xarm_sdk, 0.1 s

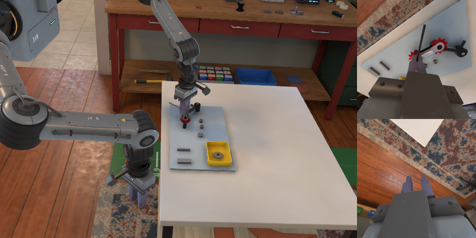R 480 -343 110, 0 0 -100, 81 -59 0, 25. L 561 182 94, 0 0 -100, 52 85 0, 3. Base. Camera 642 -1099 984, -6 81 -59, 99 13 7
right.set_servo_cartesian([479.9, -343.2, 110.2, 180.0, 0.0, 54.0])
right.set_gripper_position(228)
left.set_servo_cartesian([560.7, 181.6, 93.6, 179.9, -0.2, 148.6])
left.set_gripper_position(30)
base.move(0.0, 0.0, 0.0)

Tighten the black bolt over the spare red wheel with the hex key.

right.set_servo_cartesian([480.1, -343.5, 110.5, 180.0, 0.0, 53.9])
left.set_servo_cartesian([561.5, 182.1, 93.6, 179.8, -0.2, 139.1])
left.set_gripper_position(0)
base.move(-0.1, 0.0, 0.0)
